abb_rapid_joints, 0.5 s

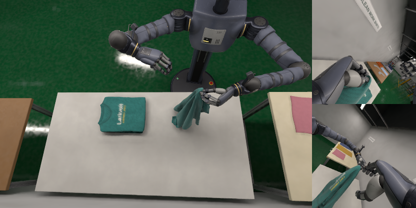R joints 98 50 -45 74 129 -95 -39, 499 -241 1422, 12 41 -90, 8 90 42, 60, tips 15 9 124, 21 84 126, 4 84 125, -13 85 122, -27 83 111. L joints 92 42 -77 104 95 -21 84, 555 -37 1340, -17 -97 -17, -99 17 0, 0, tips 15 -39 125, 21 -52 126, 3 -49 126, -12 -47 122, -28 -49 110. Torso joints 774. Base. Camera 909 -145 2107, -32 -12 -94, -19 98 -6
T_ROB_R: MoveAbsJ [97.8,50.1,-44.6,74.3,128.5,-94.6,-38.5], vmax, fine, tool0;
T_ROB_R: g_MoveTo 60.5;
T_ROB_R: Set_thumb [14.5,8.9,124.2];
T_ROB_R: Set_index [21.0,84.2,125.6];
T_ROB_R: Set_middle [4.1,84.4,125.3];
T_ROB_R: Set_ring [-12.7,84.6,121.6];
T_ROB_R: Set_little [-26.9,82.7,110.9];
T_ROB_L: MoveAbsJ [91.8,42.0,-77.2,103.8,94.5,-20.9,84.0], vmax, fine, tool0;
T_ROB_L: g_MoveTo 0.0;
T_ROB_L: Set_thumb [14.5,-38.8,125.4];
T_ROB_L: Set_index [21.2,-52.4,126.2];
T_ROB_L: Set_middle [3.3,-49.2,125.6];
T_ROB_L: Set_ring [-12.4,-46.9,122.0];
T_ROB_L: Set_little [-28.0,-48.8,109.6];
Set_torso [773.9];
Set_base [0.0,0.0,0.0];

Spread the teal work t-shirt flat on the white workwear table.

T_ROB_R: MoveAbsJ [95.5,50.9,-44.5,75.2,128.9,-93.2,-37.6], vmax, fine, tool0;
T_ROB_R: g_MoveTo 60.6;
T_ROB_R: Set_thumb [15.0,8.0,124.7];
T_ROB_R: Set_index [21.0,84.5,124.9];
T_ROB_R: Set_middle [4.1,84.6,125.3];
T_ROB_R: Set_ring [-12.5,84.4,121.3];
T_ROB_R: Set_little [-27.8,86.8,109.0];
T_ROB_L: MoveAbsJ [89.8,41.9,-74.5,103.0,99.2,-21.8,75.9], vmax, fine, tool0;
T_ROB_L: Set_thumb [20.3,-80.7,101.8];
T_ROB_L: Set_index [18.6,-26.9,114.2];
T_ROB_L: Set_middle [4.9,-38.7,119.6];
T_ROB_L: Set_little [-28.0,-48.7,109.6];
